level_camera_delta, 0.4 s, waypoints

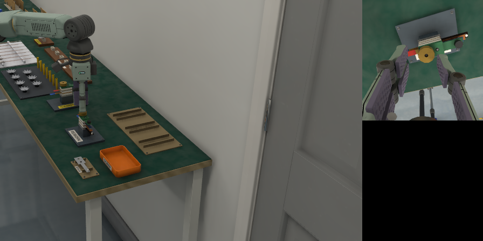R -270 754 1516, 0 100 0, 25 0 -97, 40. Camera 867, 3 47 88, 100 -6 0

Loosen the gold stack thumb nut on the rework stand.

R503506495500543500493
